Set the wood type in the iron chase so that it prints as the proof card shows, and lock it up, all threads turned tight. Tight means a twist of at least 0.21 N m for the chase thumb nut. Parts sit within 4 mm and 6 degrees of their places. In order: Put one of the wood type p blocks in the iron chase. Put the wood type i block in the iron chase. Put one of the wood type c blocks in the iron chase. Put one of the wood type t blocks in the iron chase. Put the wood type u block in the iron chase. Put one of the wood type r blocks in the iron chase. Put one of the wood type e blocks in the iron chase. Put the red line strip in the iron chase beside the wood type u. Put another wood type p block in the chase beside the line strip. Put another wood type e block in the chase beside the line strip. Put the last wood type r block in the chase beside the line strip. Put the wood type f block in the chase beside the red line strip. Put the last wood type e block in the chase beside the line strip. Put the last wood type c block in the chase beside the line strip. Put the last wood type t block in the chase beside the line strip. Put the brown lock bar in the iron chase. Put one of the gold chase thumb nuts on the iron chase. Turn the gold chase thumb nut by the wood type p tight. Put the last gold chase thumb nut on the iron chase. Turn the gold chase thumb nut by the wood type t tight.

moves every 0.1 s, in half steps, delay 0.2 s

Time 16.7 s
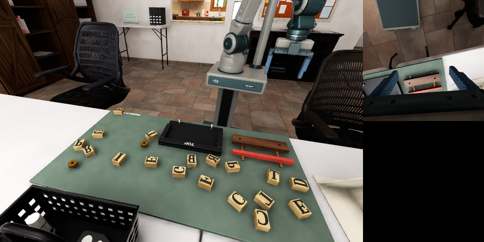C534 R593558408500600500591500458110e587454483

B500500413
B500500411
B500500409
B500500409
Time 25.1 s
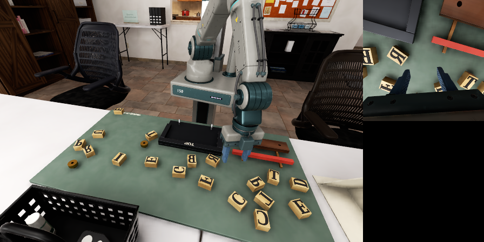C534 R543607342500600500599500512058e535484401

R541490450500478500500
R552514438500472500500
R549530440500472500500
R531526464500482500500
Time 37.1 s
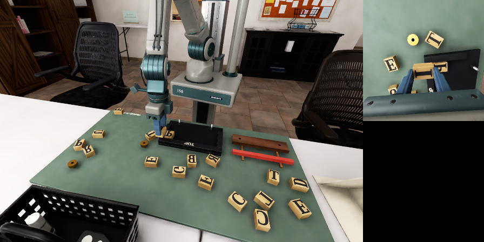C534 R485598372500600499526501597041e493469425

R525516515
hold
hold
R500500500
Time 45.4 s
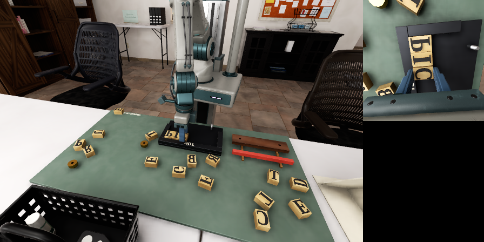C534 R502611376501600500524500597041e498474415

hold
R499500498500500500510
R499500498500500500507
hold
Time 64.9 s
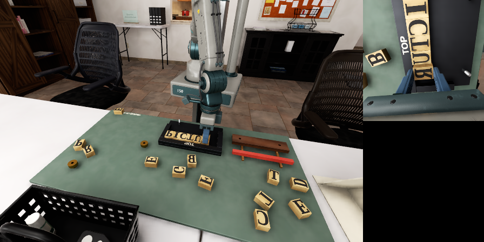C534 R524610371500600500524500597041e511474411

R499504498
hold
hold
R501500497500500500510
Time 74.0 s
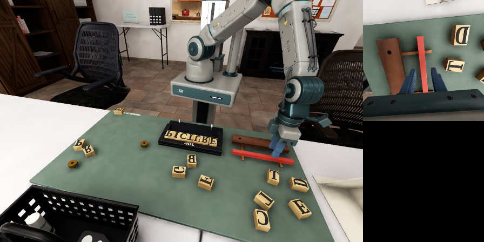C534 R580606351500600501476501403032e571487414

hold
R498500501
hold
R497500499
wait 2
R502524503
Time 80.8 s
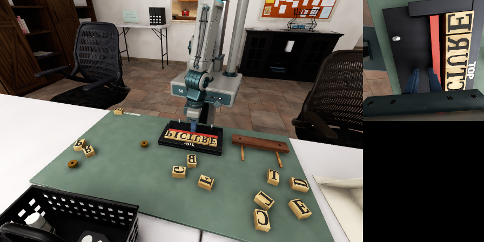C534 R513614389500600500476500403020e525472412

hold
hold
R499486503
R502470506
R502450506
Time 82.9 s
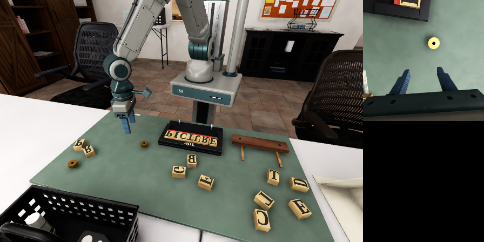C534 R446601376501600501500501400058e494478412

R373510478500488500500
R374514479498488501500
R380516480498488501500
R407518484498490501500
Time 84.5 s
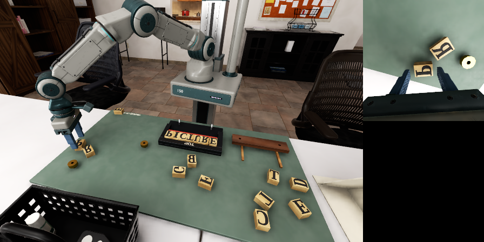C534 R399613367500600500515500401058e463510408

R500502500500502500460
R500500500500500500460
R500500500500500500490
R500498500500500500490
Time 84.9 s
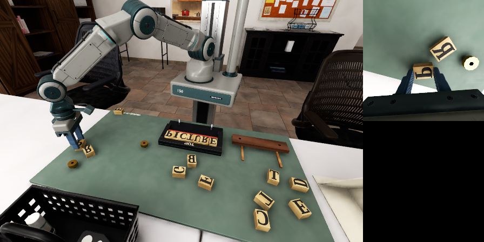C534 R399614367500600500515500401041e463511408

R501488502500500500490
R500474500
R500450500
R503436501
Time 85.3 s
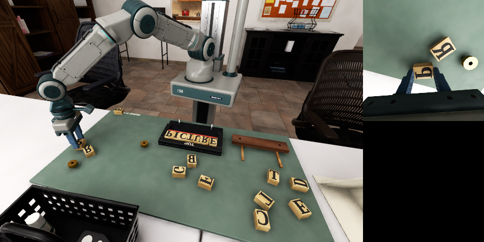C534 R399612367500600500515500401041e463510408

R522442507500502500500
R547462512500506500500
R585478522500510500500
R614482531502514499500
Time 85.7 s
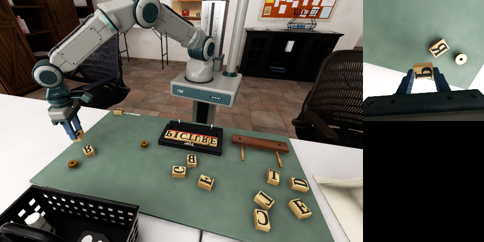C534 R401602368500600500514500401041e466503410

R631486536502516499500
R634490537502516499500
R633494538500516500500
R633494538499516498500
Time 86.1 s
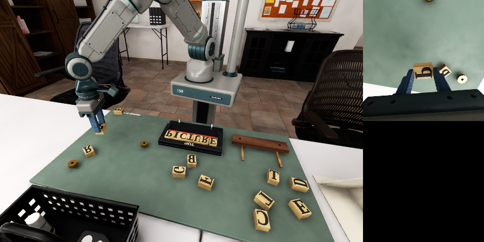C534 R428599375500600500503500400041e484483412

R633496538501516497500
R631500536502516499500
R633504535502516499500
R633506535500516500500
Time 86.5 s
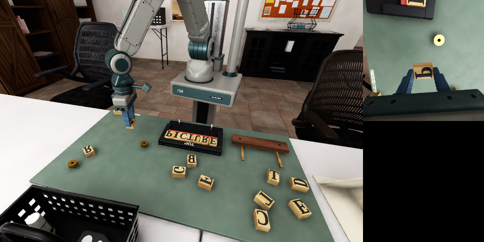C534 R452598382500600500493500400041e495473416

R631508536500516500500
R626512535500516500500
R600516529501512497500
R567520520501508497500
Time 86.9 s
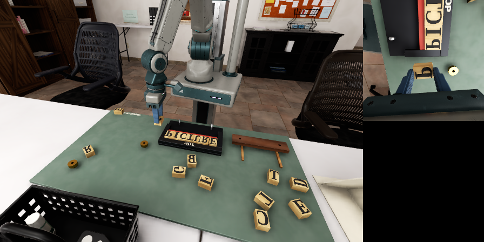C534 R479599390500600500481500402041e510466421

R533514509
R512506504
R501500502500500500500
hold
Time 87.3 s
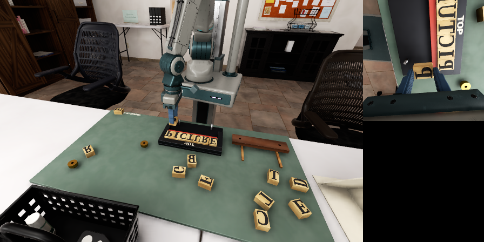C534 R491602394501600500476500403041e516464423

R499502498
R499510498
R499520498
R497530499
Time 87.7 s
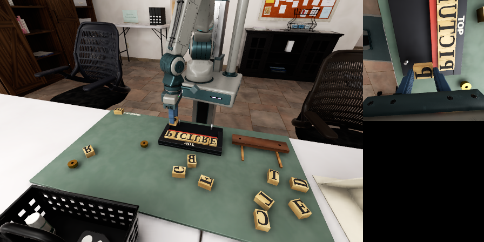C534 R491603394501600500476500403041e516465422

R500532500
R497530499
R494524499
R493516497
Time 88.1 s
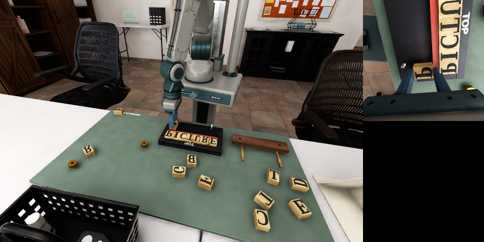C534 R491609394501600500476500403041e512469417

R497508499
hold
hold
hold
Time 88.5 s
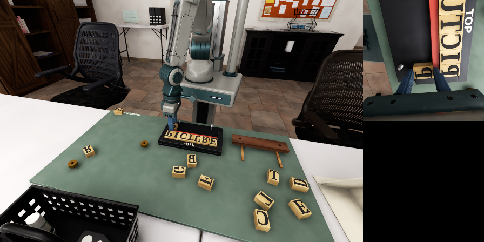C534 R490611393501600500476500403041e510470416

R498500501500500500510
R500500500500500500505
R500500500
hold
R500494500
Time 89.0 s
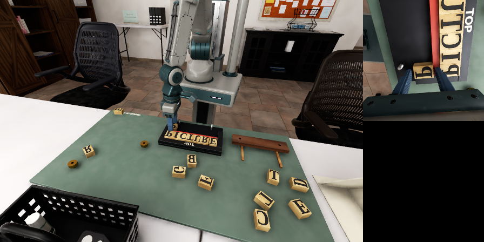C534 R490611393501600500476500403046e510470416

R500480500
R490462507500492500500
R471446518500480500500
R441448533500460500512
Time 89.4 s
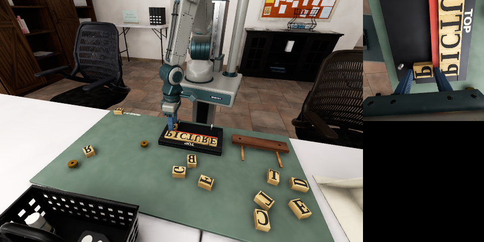C534 R490609393501600500477500403046e512468419

R407468549501438502500
R385488559501422502500
R379496564500418500500
R378498566500416500500
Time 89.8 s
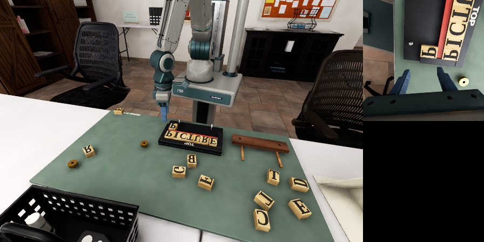C534 R476600401500600500510500401058e502463429

R380502565500416500500
R379508564500416500500
R379510564501416502500
R378512566501416502500
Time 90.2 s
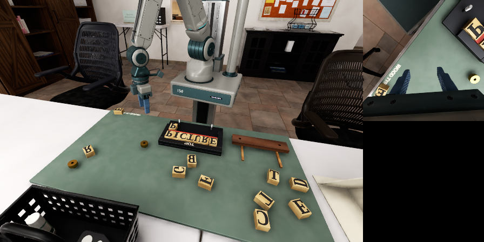C534 R454600412500600499558499419058e488464436

R380516565501416502500e421534551
R394520558500428500500e428536547
R422524541500446500500
R455520523500468500500
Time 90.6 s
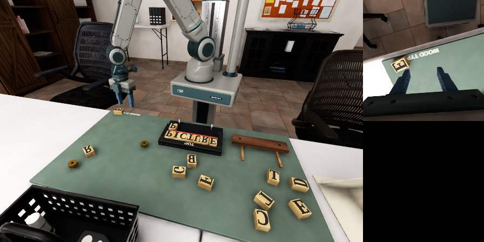C534 R425603426500600500596500472058e467472450

R481512508501486502500
hold
hold
hold
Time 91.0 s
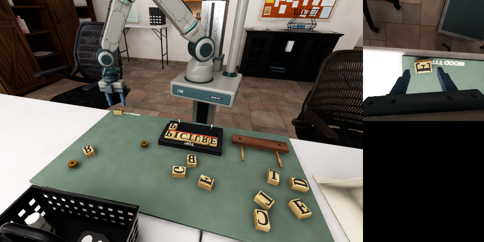C534 R417607431500600500600500492058e462475452

hold
hold
R503500501
hold
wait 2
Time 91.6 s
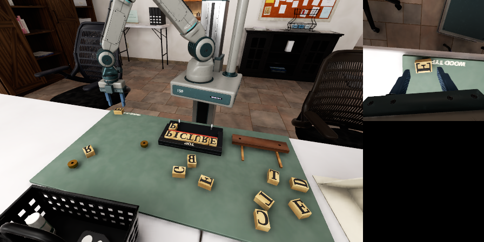C534 R417607431500600500600500492058e462475452

R499520498500498500500
R499536498
R497538499499498498500
R498526501
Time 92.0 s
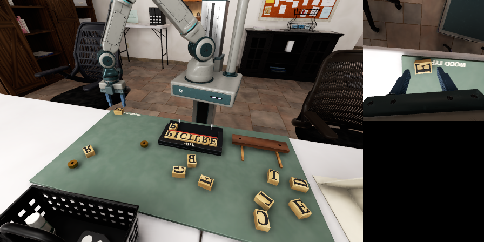C534 R417610430500600500600500493058e460477451

R501514502
R502506499500500500460
R500500500501500502460
R500498500500500500460
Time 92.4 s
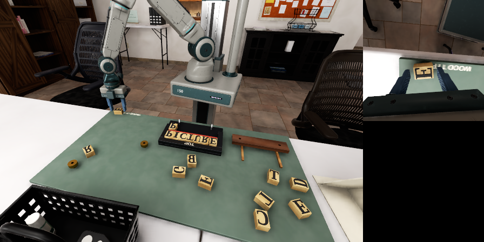C534 R417614430500600499600500493042e457480451

R500500500500500500500
R500498500
R500488500
R504472499500502500500
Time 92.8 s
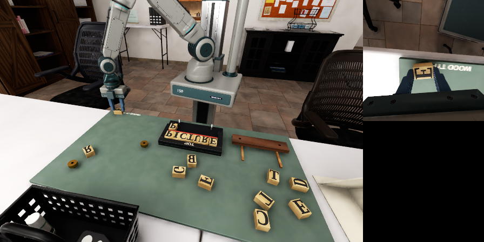C534 R417614430500600500600500493041e457480450

R519442492500512500500
R540420480500524500500
R573432462500544500500
R600464451500562500500
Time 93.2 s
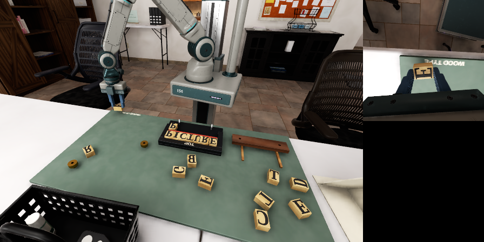C534 R419606429500600499599500488041e462476451

R614486444500570500500
R616492443500572500500
R616494443499572498500
R613496442499572498500
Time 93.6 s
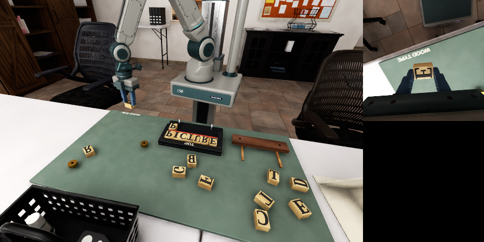C534 R440598420499600500585500447041e478466445

R614498444499572498500
R616500443500572500500
R616504443500572500500
R615506441500572500500
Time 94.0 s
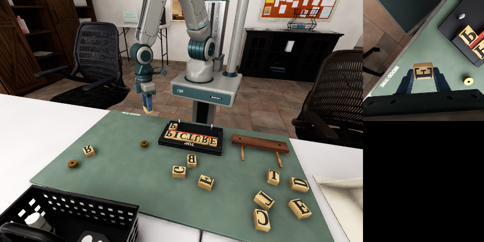C534 R467598407500600500543500409041e498462434

R614508444499572498500
R611510446499568498500
R587516457499554498500
R560520471500538500500
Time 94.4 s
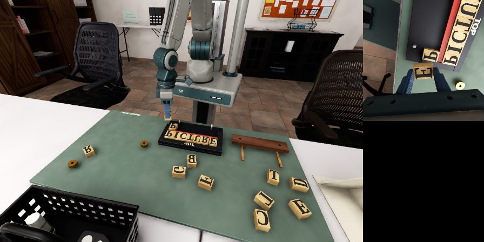C534 R490599396500600500493500400041e515462426

R529514485499520498500
hold
R500500500
hold
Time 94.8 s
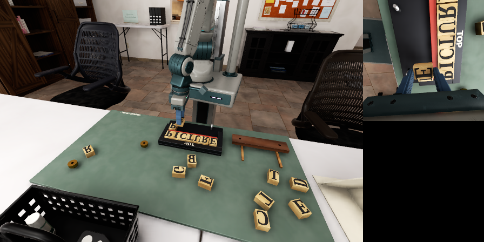C534 R498602392500600500476500403041e520464423

R500502500
R500510500
R497520499
R497530499
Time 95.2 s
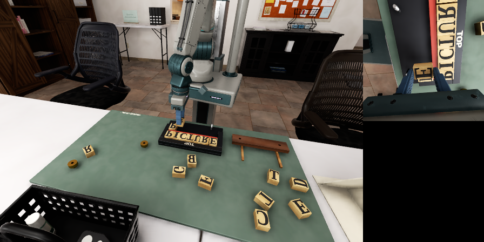C534 R498603392501600500476500403041e520464422

R497534499
R499530498
R498524497
R498514497
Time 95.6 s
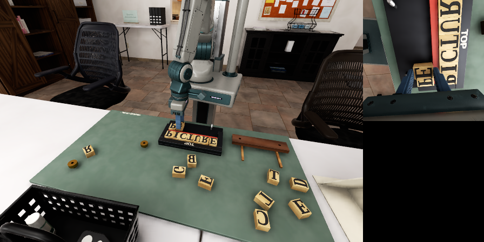C534 R498609392501600500476500403041e517467418

R499508498
hold
R500502500
hold
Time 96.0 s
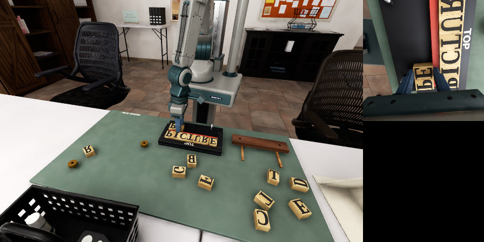C534 R498612391501600500476500403041e515470415

hold
R500500500501500502510
R500500500501500502505
R500500500500500500500
hold
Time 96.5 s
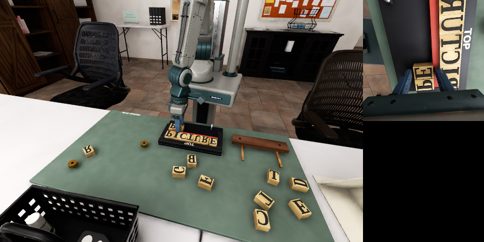C534 R498612392500600500476500403046e516470415

R498498501
R501486502
R497470499
R481452494500494500500
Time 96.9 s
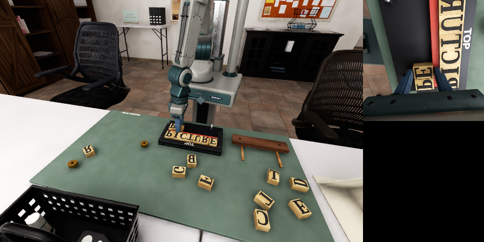C534 R497611392500600500476500403046e516469416

R458446485500486500512
R422458471500476500500
R392478460500466500500
R376494454500462500500
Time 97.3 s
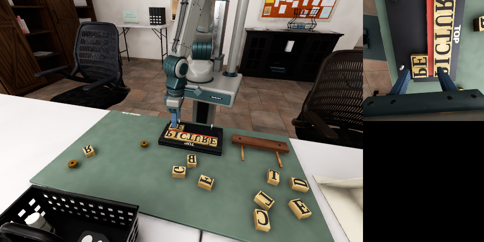C534 R489601388500600500485500401058e515465421

R376498454500460500500
R377498456501460502500
R376500454501460502500
R376504454500462500500
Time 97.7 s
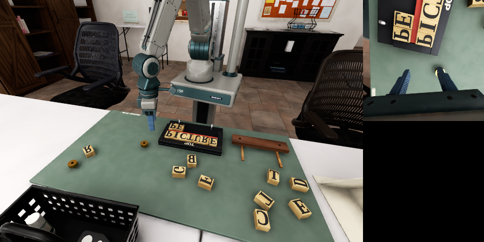C534 R464600379500600500513500401058e501471417

R376508454500462500500
R376510454498462501500
R378512453498460501500
R377514456498460501500
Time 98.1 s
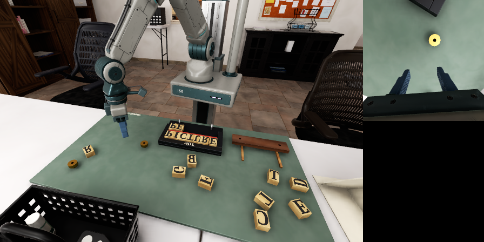C534 R439601369500600500540500408058e485482412

R383518457500462500500
R407522464500472500500
R437524475498480501500
R469514487
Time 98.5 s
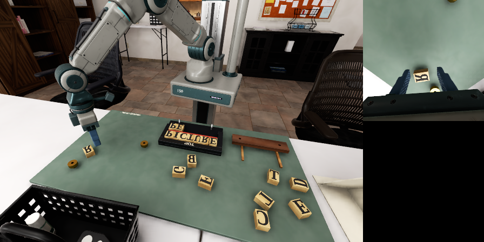C534 R415605360501600501562500421058e470498409

hold
hold
R502500499
hold
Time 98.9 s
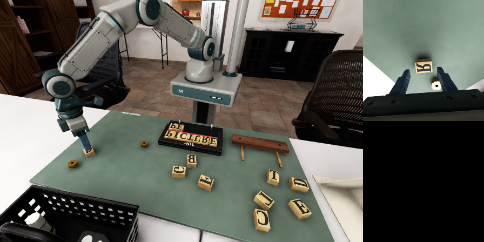C534 R412607358500600499565499424058e467502409

hold
R500518500
R500536500
R500540500
R500526500
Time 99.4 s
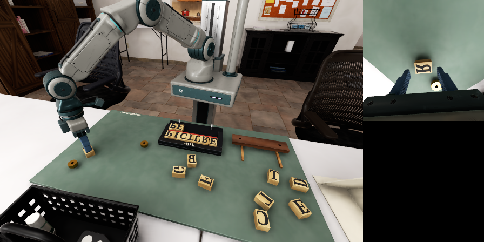C534 R412610358500600499565499424058e467504408

R500512500
R500506500500500500460
R500502500500500500460
R500500500500500500460
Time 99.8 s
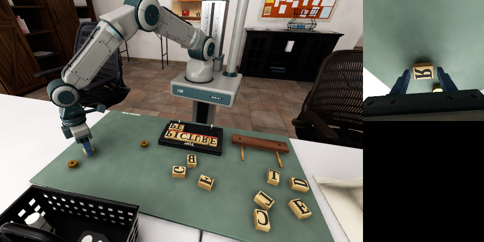C534 R412614358500600499565499424058e466506407

R500498500500500500490
R500496500500500500490
R500488500500500500490
R504472502
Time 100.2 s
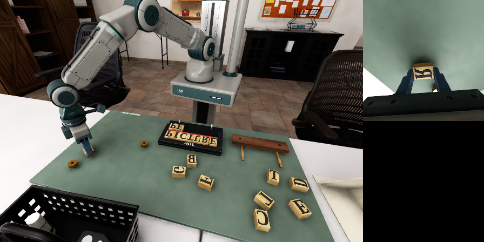C534 R412614358500600499565499424041e466506407

R522442507500506500500
R546418514500514500500
R586432526500524500500
R616464539502534499500
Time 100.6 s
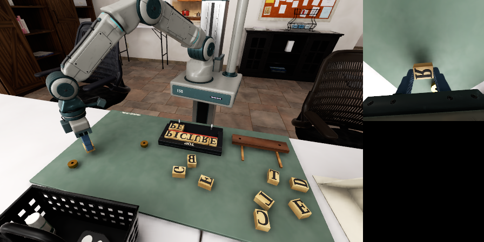C534 R416604360500600499562499421041e471497410

R634486544502538499500
R637490544502540499500
R635494545502540499500
R635496545502540499500
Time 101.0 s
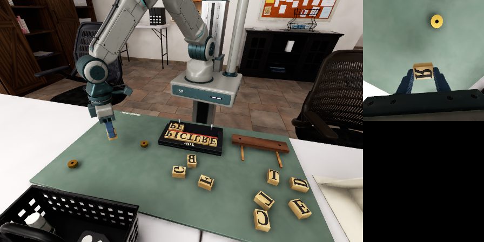C534 R441598368500600499540500408041e487480413

R634498544500538500500
R634500544500538500500
R634504544500538500500
R634506544502540499500
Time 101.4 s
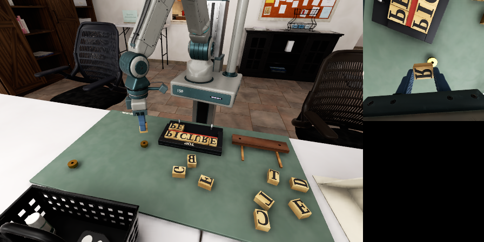C534 R469598378500600500513500401041e504469418

R636508543501540497500
R630510542499538498500
R603516534500530500500
R569520523500520500500
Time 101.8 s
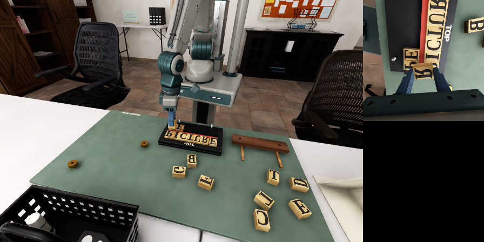C534 R496600387500600500485500401041e520464423

R532516512
hold
hold
hold
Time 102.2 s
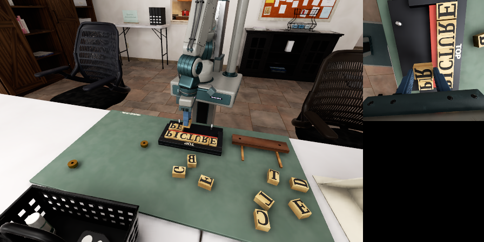C534 R505602390500600500476500403041e524464423

R499510498
R500522500
R499532498
R499534498
